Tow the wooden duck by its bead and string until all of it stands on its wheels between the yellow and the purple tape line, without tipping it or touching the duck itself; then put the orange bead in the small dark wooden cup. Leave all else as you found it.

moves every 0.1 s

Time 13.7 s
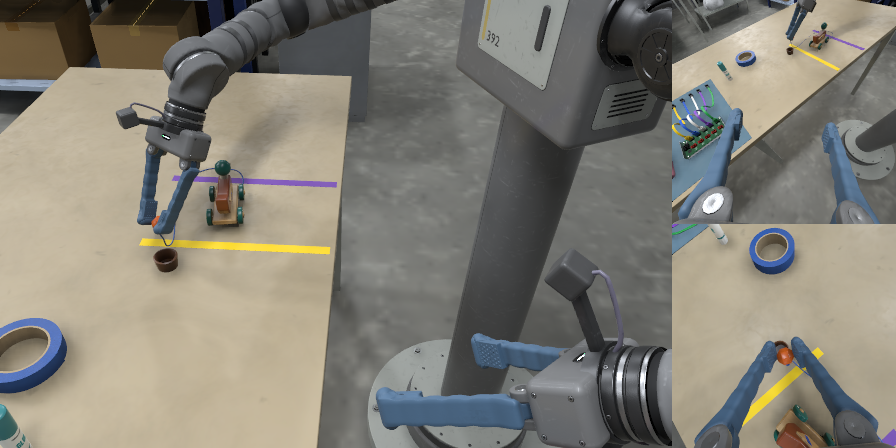C539 R427646420469585456419500558024e477593528 L524609326438561549574525562124e633603328

R504528482
R503524489
R501519494
R500514497
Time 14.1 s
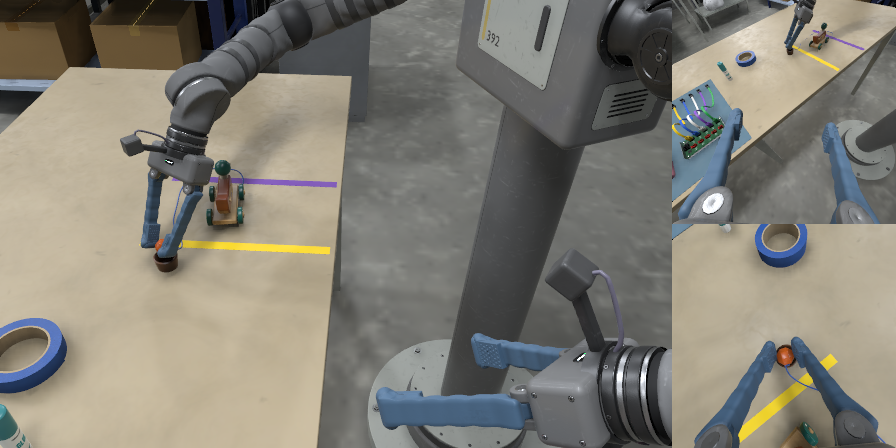C539 R428653417470584456417500556024e478597523 L524609326438561549574525563124e633604328

hold
hold
hold
hold
R500500500501500499518
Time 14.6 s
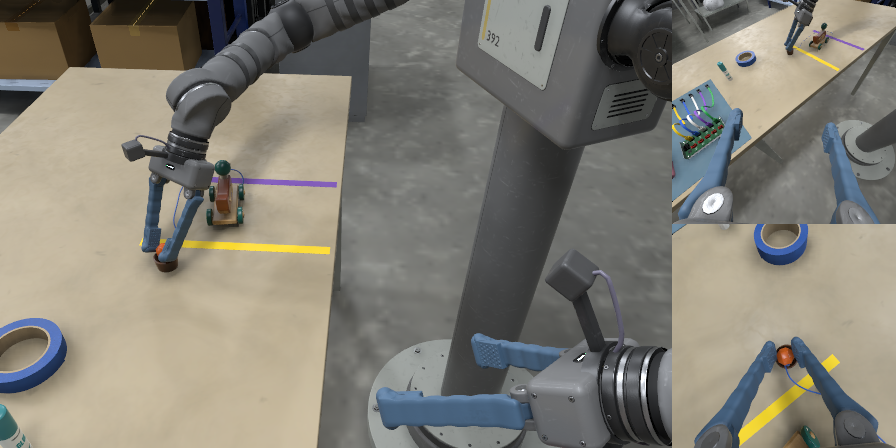C539 R428655416470584455417500556024e479598523 L524609326438561549574525563124e633604328

hold
R500500500
R500501500500500500500
hold
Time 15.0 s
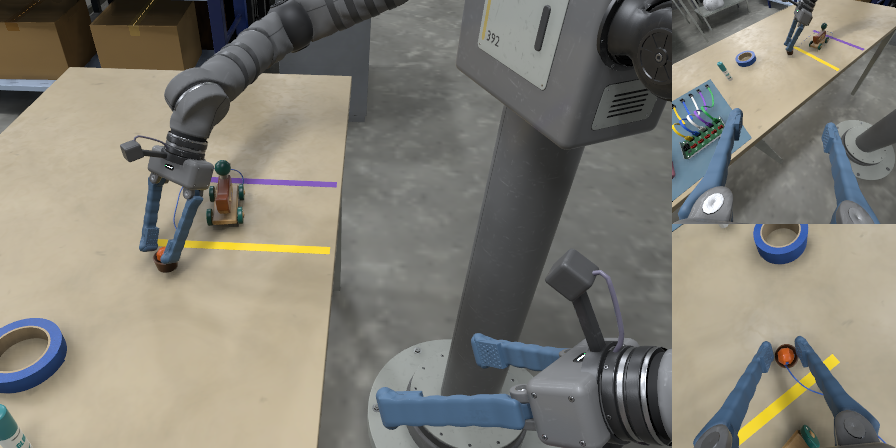C539 R428655416471585456417500556042e479598522 L524609326438561549574525563124e633604328

hold
R500499500
R500495501
R500488501500500500527
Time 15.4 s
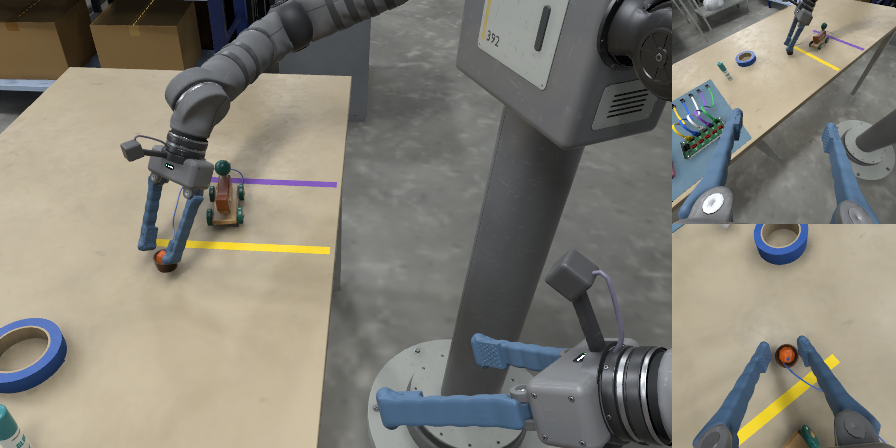C539 R428654416471585456417500556047e479598523 L524609326438561549574525563124e633604328

R501475502
R503463504500500500539
R506452508
R509447513500500500539
